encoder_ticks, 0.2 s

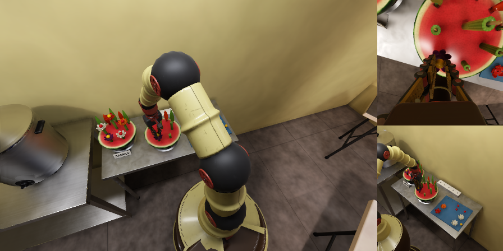R joints 2 16 32 95 0 37 -3, 576 -20 185, 1 0 -100, 2 -100 0, 18. Torso joints 299. Camera 37 147 982, 47 -36 -80, -60 -80 0
2072,2228,2408,3127,2044,2470,2012,18,299

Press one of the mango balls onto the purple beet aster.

2072,2235,2413,3125,2044,2460,2012,0,299
